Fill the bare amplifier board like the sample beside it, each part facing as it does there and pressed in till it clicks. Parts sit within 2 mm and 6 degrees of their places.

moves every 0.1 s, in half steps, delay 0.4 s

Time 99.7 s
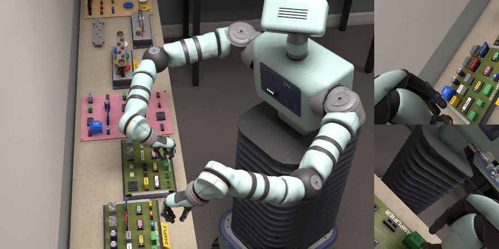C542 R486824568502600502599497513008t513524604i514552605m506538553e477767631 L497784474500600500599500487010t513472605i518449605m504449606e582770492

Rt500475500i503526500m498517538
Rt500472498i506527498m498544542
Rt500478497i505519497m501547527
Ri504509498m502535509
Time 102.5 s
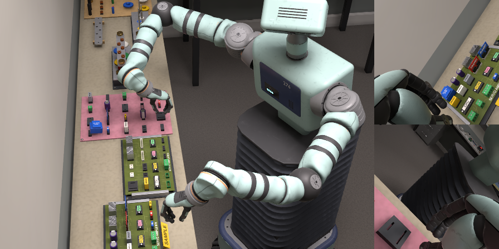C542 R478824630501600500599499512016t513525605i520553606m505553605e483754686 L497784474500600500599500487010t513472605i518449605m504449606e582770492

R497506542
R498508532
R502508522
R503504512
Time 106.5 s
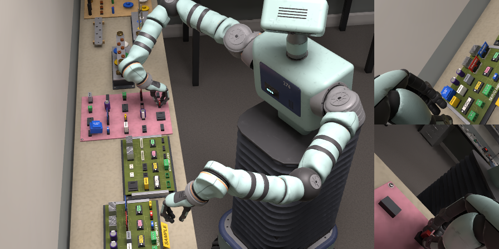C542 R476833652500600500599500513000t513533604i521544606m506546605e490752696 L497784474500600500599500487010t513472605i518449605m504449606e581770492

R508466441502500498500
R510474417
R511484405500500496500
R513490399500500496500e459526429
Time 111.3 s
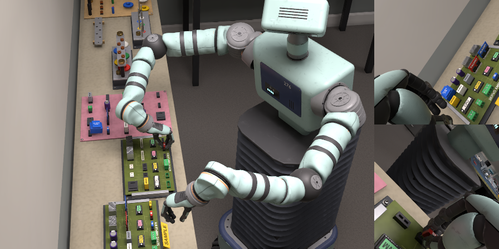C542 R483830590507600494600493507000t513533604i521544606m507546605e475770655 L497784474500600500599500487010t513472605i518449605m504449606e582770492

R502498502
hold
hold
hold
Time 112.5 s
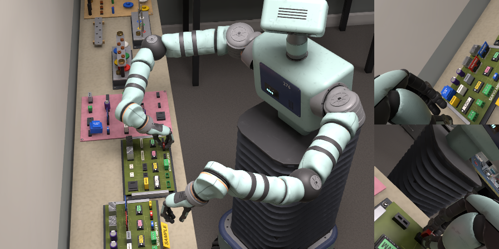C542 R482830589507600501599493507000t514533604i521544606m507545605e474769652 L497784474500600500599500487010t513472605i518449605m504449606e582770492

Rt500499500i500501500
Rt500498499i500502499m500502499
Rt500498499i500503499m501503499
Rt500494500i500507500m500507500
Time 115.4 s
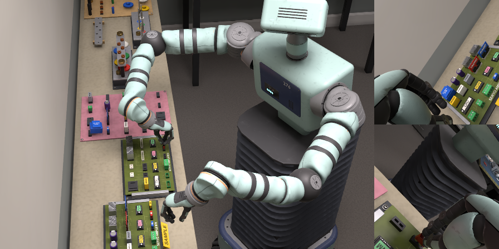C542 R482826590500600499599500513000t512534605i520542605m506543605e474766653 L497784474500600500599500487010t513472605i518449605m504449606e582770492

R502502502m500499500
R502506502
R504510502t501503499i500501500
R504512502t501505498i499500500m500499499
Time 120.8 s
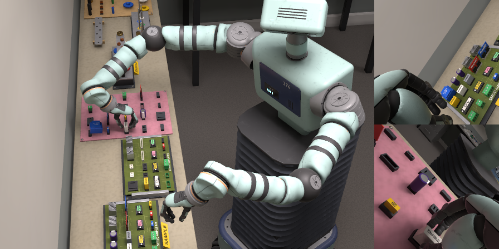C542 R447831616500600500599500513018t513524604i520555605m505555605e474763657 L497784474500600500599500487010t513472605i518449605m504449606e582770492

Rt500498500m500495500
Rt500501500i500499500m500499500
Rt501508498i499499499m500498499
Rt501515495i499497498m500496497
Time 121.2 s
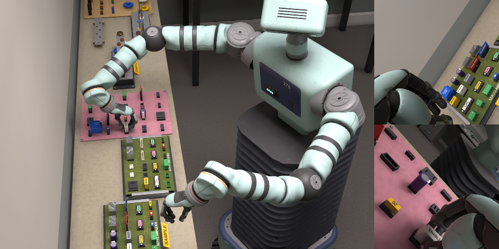C542 R447831616500600500599500513011t513527604i520552605m505551605e474763657 L497784474500600500599500487010t513472605i518449605m504449606e582770492

Rt501516495i499494498m500494497
R504496500
R504482500i499493498m499493497
R504468498500496500500
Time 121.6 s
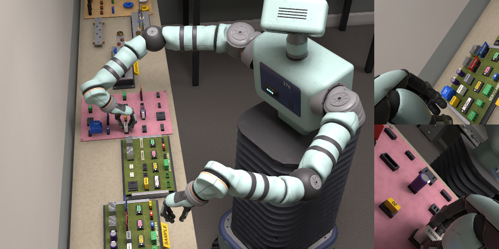C542 R447831616500600500599500513010t513527605i520550605m505550606e474763657 L497784474500600500599500487010t513472605i518449605m504449606e582770492

R509454487500478500500
R514446473500458500500
R517452461502442500500
R519466455502432500500
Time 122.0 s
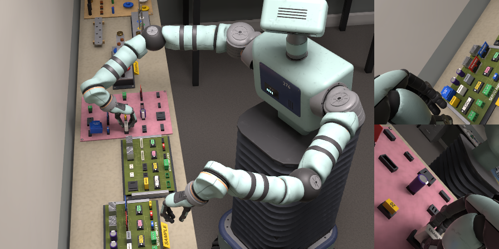C542 R447829616500600500599500513008t513529604i520550605m505550605e474763657 L497784474500600500599500487010t513472605i518449605m504449606e582770492

R521476452500430500500
R521482454500430498500
R521486456502430500500
R521488454502430500500
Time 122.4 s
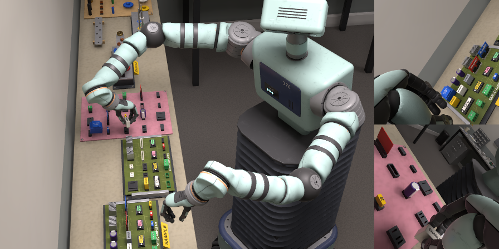C542 R449820609500600500588500547008t513529604i520550605m505550605e474755651 L497784474500600500599500487010t513472605i518449605m504449606e582770492

R519492455500430500500
R519494455500430500500
R521494454500430500500
R519494457500430500500
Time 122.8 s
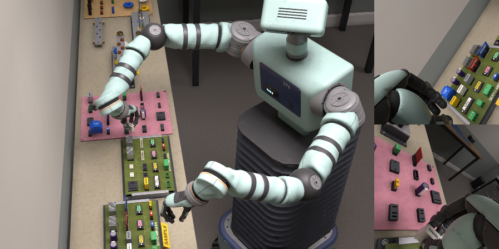C542 R453817600501600501557499582008t513529604i520550605m505550605e476749638 L497784474500600500599500487010t513472605i518449605m504449606e582770492

R519496457500430500500
R519498457500430500500
R519498455500430500500
R519498455500430502500
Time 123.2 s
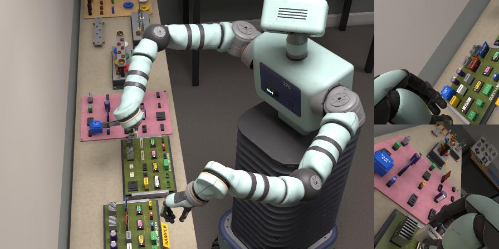C542 R457816588500600502500498600008t513529604i520550605m505550605e479744629 L497784474500600500599500487010t513472605i518449605m504449606e582770492

R519502457500430502500e505498490
R519502457500432500500
R519502457500430500500
R519504457498430500500
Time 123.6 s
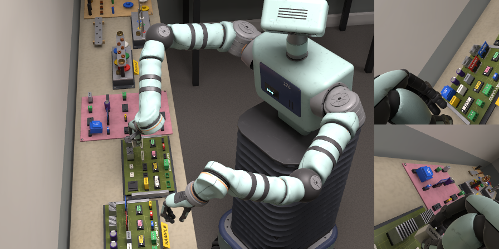C542 R461816578499600503448497586008t513529604i520550605m505550605e481740623 L497784474500600500599500487010t513472605i518449605m504449606e582770492

R517508457498432500500
R517512459498434500500
R516516465498440500500
R512520471498450500500
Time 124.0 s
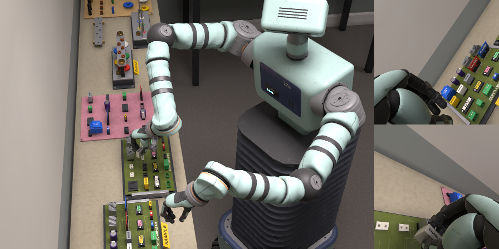C542 R465817568497600503412496546008t513529604i520550605m505550605e483738621 L497784474500600500599500487010t513472605i518449605m504449606e582770492

R509524481498466500500
R505526490498482500500
R502516496498492500500
hold
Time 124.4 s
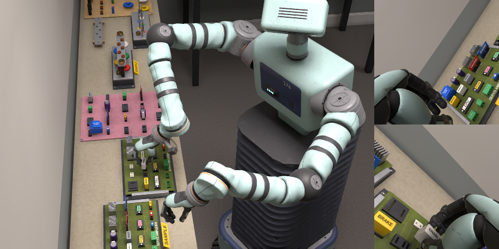C542 R468821559496600501400496500008t513529604i520550605m505550605e482739622 L497784474500600500599500487010t513472605i518449605m504449606e582770492

R502498504500500500500
R502496504i498492497
hold
R498500504498496498500
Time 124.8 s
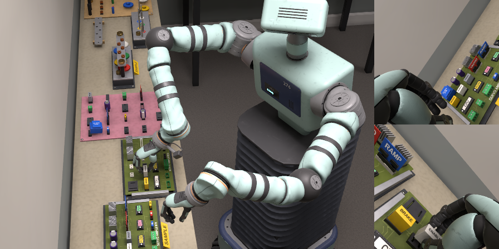C542 R469825556495600499401495487008t513529604i520550605m505550605e481742622 L497784474500600500599500487010t513472605i518449605m504449606e582770492

R498506506496490496500
R498506504
R500504502
R502504502
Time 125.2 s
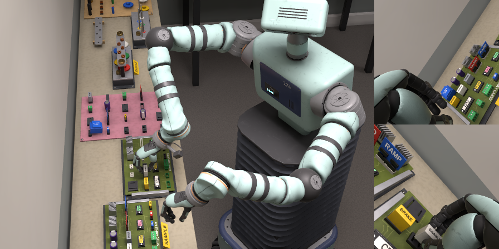C542 R469825556496600499401496487008t513529604i519550605m505550605e481742622 L497784474500600500599500487010t513472605i518449605m504449606e582770492

R502504502
R500504502
hold
R500502504
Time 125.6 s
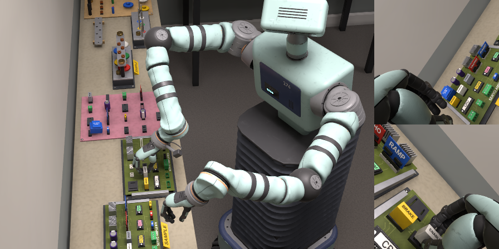C542 R469827556497600498402497483008t513529604i519550605m505550605e480744624 L497784474500600500599500487010t513472605i518449605m504449606e582770492

hold
Rt501517494i499491497m500492497
Rt502528486i498485494m500486493
Rt504534481i497482492m499483491
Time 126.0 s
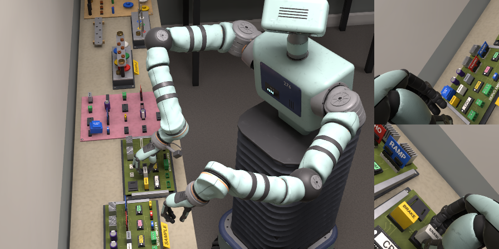C542 R468827556497600498402497483008t513529604i519550605m505550605e480744624 L497784474500600500599500487010t513472605i518449605m504449606e582770492

R502504502
R502508502t504534481i499481492m497483491
R500512504
R500516506i501482491
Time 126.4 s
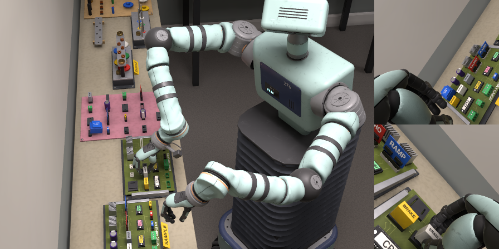C542 R468827556497600498402497483007t513530604i519550605m507549605e480744624 L497784474500600500599500487010t513472605i518449605m504449606e582770492

R500520506
R500522504502500498500t505534480i499482492m500483491
R500524502
R500526502
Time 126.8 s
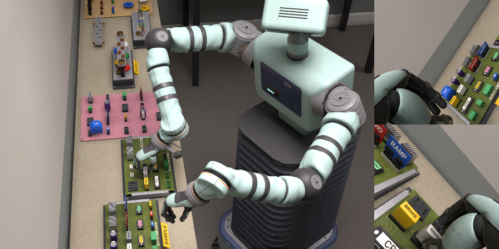C542 R469828556497600497402496483006t512530604i515550605m504549605e480745624 L497784474500600500599500487010t513472605i518449605m504449606e582770492

R500526504
hold
hold
R502508504
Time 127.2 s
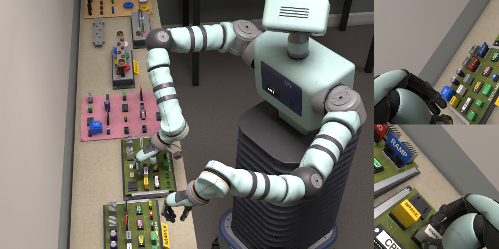C542 R469829556497600497402497483006t513529604i521548604m505548604e480745623 L497784474500600500599500487010t513472605i518449605m504449606e581770492

R502498504t503527487i496487495m500487494
R500498502t501510497i499495498m500495498
Rt500499500i501500500m499500500
Rt500499500i501501500m499501500
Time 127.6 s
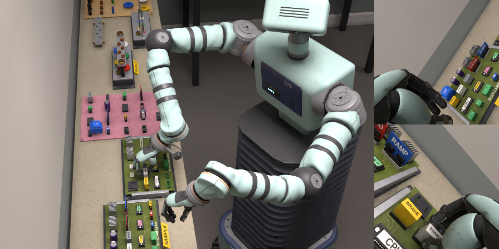C542 R469829556497600497402497483006t513530604i521549605m505549604e480746623 L497784474500600500599500487010t513472605i518449605m504449606e581770492

Rt500499500i500502500m499502500
Rt500499499i500502499m500502499
Rt500498499i500503499m500503499
Rt500498499i500503500
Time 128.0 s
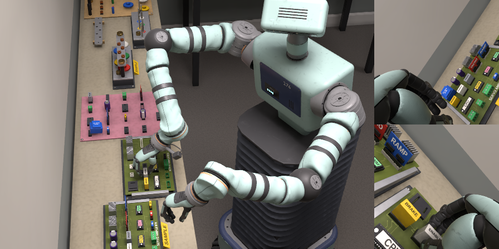C542 R468829556498600498402497483010t513528604i521550605m505550605e480745624 L497784474500600500599500487010t513472605i518449605m504449606e581770492

R502492504t500496500i500504500m500503500
R497472510t500496501i500503501m500503501
R489456521i499502501m500503501
R473462550e486480559
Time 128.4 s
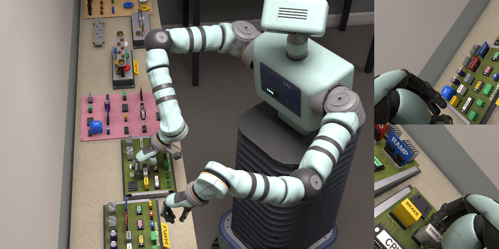C542 R468829556498600498402497483014t513526604i521553604m505553604e480745624 L497784474500600500599500487010t513472605i518449605m504449606e582770492

R455478579
R446490592500502498500
R444492594
R446494594502502500500
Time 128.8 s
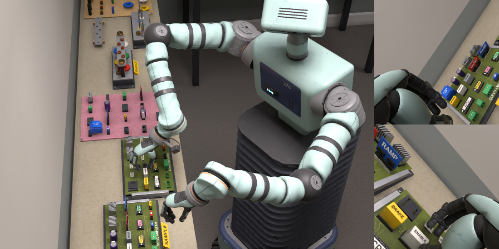C542 R467823560498600498402497483022t513522604i521557605m505556605e480742627 L497784474500600500599500487010t513472605i518449605m504449606e582770492

R448494594
R448496592502502500500
R446496592
R446498592
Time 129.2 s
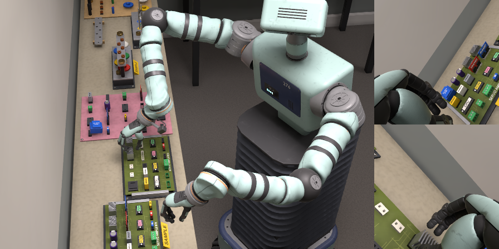C542 R455821580498600498401498483022t513522604i520557606m505556605e477739647 L497784474500600500599500487010t513472605i518449605m504449606e582770492

R446498592500502500500
R446496592
R448498592502502500500
R448498592
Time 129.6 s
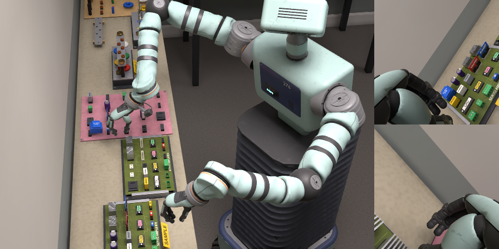C542 R443821600499600499401498484022t513522604i520557606m505556605e479739666 L497784474500600500599500487010t513472605i518449605m504449606e582770492

R448498592
R448498592500502500500
R446498590e514498521
R448500588502502500500
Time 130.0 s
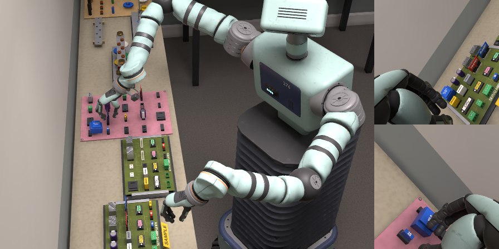C542 R431821621499600499401499485022t513522604i520557606m505556605e484740682 L497784474500600500599500487010t513472605i518449605m504449606e582770492

R450500586
R457504577
R464504565
R475506548
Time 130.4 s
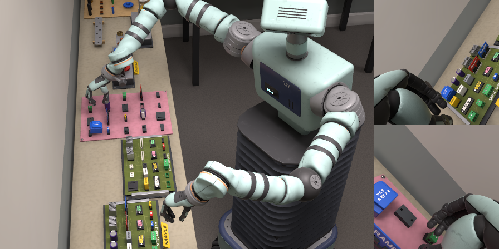C542 R419821641500600499401500486022t513522604i520557606m505556605e489741690 L497784474500600500599500487010t513472605i518449605m504449606e582770492

R484506531
R493502515
R500498504
R502496500500502500500
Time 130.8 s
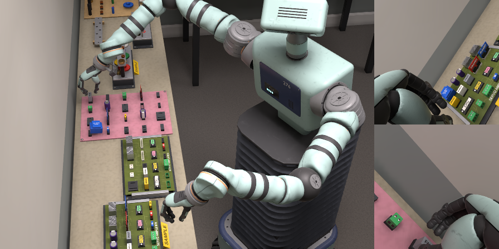C542 R410823657500600500401500487022t513522604i520557606m505556605e490742692 L497784474500600500599500487010t513472605i518449605m504449606e582770492

hold
R504498498
R504508498
R504520498
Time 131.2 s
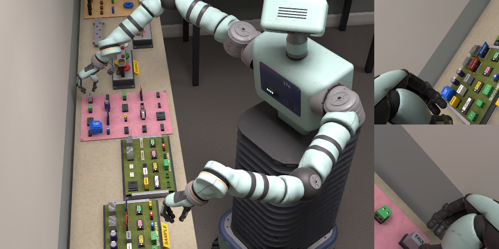C542 R408824660500600500401500487022t513522604i520557606m505556605e489743692 L497784474500600500599500487010t513472605i518449605m504449606e582770492

R504524500
R504522500t500503500i500497500m500498500
R504514498t500505499i500497499
R504508500t500502500i500498500
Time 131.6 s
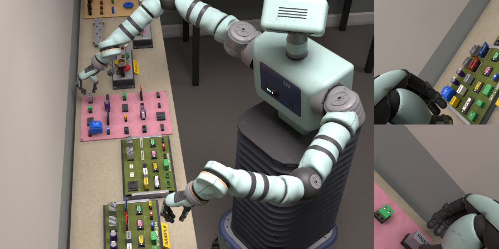C542 R408826660500600500401500487022t513522604i520557606m505556605e489744692 L497784474500600500599500487010t513472605i518449605m504449606e582770492

Rt500504499i500498499
Rt500508498i499496499m500497499
Rt499500500i500499500m500499500
Rt500503499i500498500m500498499
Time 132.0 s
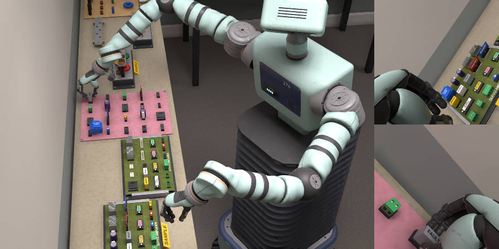C542 R408831660500600500401500488017t513525604i520554605m505555605e487745690 L497784474500600500599500487010t513472605i518449605m504449606e582770492

Rt501507498i499496499m500496499
Rt501512496i499494498m500494498
R502494500t501510497
R504482500i499494498m500495498
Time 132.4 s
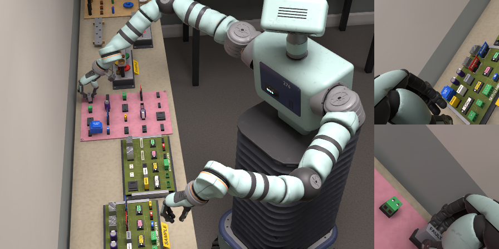C542 R408832660500600500401500488012t513528603i520552605m505553605e487746690 L497784474500600500599500487010t513472605i518449605m504449606e582770492

R506466494
R518450475t501510497
R533444456
R548450434
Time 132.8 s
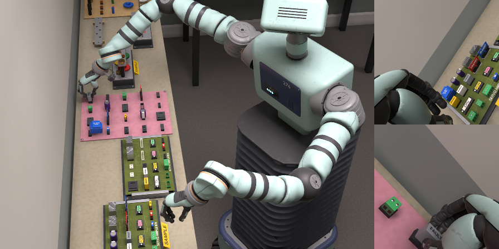C542 R408831660500600500401500488009t513530603i520551605m505551604e487746690 L497784474500600500599500487010t513472605i518449605m504449606e582770492

R557462420
R558474412500500502500
R560482410e486486473
R562486409
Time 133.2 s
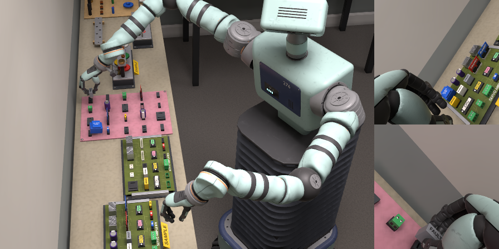C542 R412821653500600500401500488008t513530603i519551605m505551604e490742693 L497784474500600500599500487010t513472605i518449605m504449606e582770492

R562488411
R562492409500498500500
R562494409
R560496412500500502500
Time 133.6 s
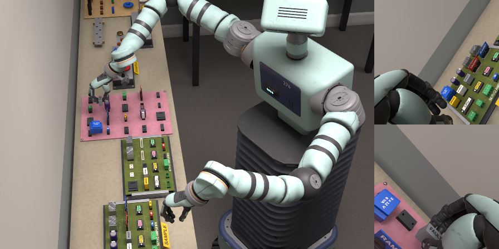C542 R425816633498600500401498488008t513530603i519551605m505551604e490739691 L497784474500600500599500487010t513472605i518449605m504449606e581770492

R560498412e473490424
R562498409
R562500409
R560502412
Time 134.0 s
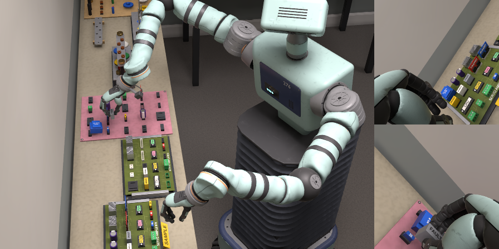C542 R437816614498600500401498487008t513530603i519551605m505551604e485738682 L497784474500600500599500487010t513472605i518449605m504449606e581770492

R560504412498500502500
R558508414
R556512418
R551516428
